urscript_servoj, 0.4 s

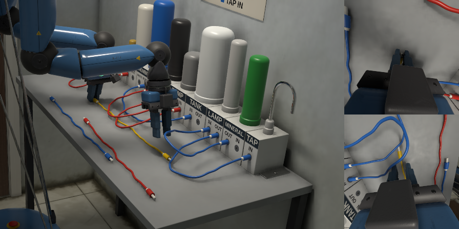R joints 18 -7 105 -14 -94 70, 378 -367 70, 0 -25 -97, -100 -1 0, 24. L joints -33 -1 89 -12 -98 128, 365 84 15, -3 25 -97, 99 10 0, 12. Torso joints 737. Base. Camera -354 -1499 684, 52 77 -38, 85 -53 9
servoj([0.3096, -0.1228, 1.8399, -0.2423, -1.6330, 1.2262]) # right
rq_move(189) # right
servoj([-0.5734, -0.0182, 1.5594, -0.2027, -1.7029, 2.2368]) # left
rq_move(221) # left
set_torso([0.737])
set_base([0.000, 0.000, 0.0000])

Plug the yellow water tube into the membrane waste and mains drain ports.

servoj([0.2474, -0.1363, 1.8554, -0.2472, -1.6493, 1.2856]) # right
rq_move(197) # right
servoj([-0.4868, -0.0700, 1.6253, -0.2165, -1.6977, 2.1487]) # left
rq_move(255) # left
set_base([0.000, 0.000, -0.0002])
